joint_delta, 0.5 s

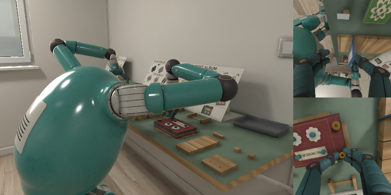R joints 117 54 -61 120 -80 98 -166, 410 -63 50, 0 2 -100, 20 98 2, 8, tips 0 -15 145, 12 10 146, -12 11 147. L joints 84 140 -50 130 -16 70 7, 307 269 148, -3 -64 -77, 100 -4 0, 62, tips 0 40 146, 12 -39 147, -12 -39 147. Torso joints 322. Base. Camera -255 -822 378, 55 80 -24, 83 -56 0

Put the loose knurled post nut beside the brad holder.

R516514507497523508619492t500506498i500495498m500494498 L500500501500500500501501t500500500i500500500m500500500 B500500500
